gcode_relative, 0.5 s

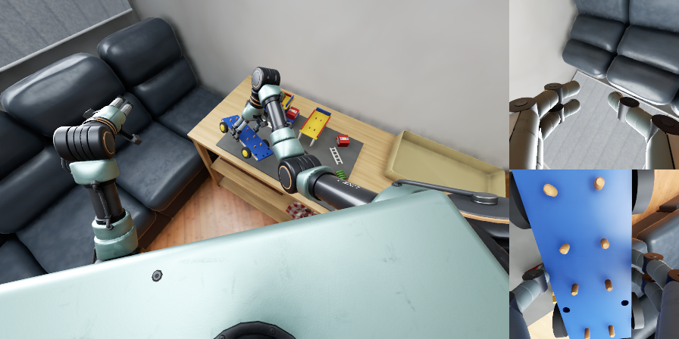R 574 -68 944, -11 35 -93, -37 85 37, 81, tips 0 -54 144, 12 43 147, -12 45 147. L 592 312 1131, 89 17 -43, -37 82 -44, 31, tips 0 24 145, 12 -24 147, -12 -23 146. Base. Camera 117 -13 1511, 45 -10 -89, -21 -98 0

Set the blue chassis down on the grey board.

T1 G91 G1 X-18.6 Y-97.1 Z-75.4 A-15.0 B-3.9 C14.4 S65.9
T1 M100 (thumb) 0.0 -1.5 0.0
T1 M100 (index) 0.0 -2.5 -0.1
T2 G91 G1 X0.1 Y-0.4 Z0.0 A0.0 B0.0 C0.0 S30.3
